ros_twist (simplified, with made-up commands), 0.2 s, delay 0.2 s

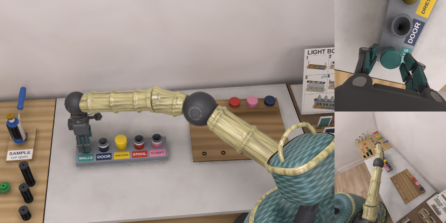R 912 242 85, 0 0 -100, -86 52 0, 66. Base. Camera -208 633 1551, 54 -39 -75, -59 -81 0

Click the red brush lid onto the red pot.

twist: {linear: {x: 0.001, y: -0.003, z: 0.041}, angular: {x: 0.00, y: 0.00, z: 0.00}}
gripper: {position: 0.066}
cmd_vel: {linear: {x: 0.000, y: 0.000}, angular: {z: 0.00}}
